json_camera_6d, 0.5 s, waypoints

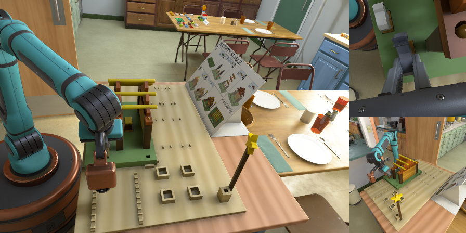R -223 84 706, -21 47 86, 97 -3 26, 17. Base. Camera 1530, 14 -79 -60
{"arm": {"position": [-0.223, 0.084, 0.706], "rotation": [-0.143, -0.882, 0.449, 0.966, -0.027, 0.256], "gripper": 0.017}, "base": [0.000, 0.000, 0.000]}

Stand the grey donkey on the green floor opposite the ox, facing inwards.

{"arm": {"position": [-0.224, 0.093, 0.712], "rotation": [-0.143, -0.883, 0.447, 0.966, -0.026, 0.257], "gripper": 0.000}, "base": [0.000, 0.000, 0.000]}
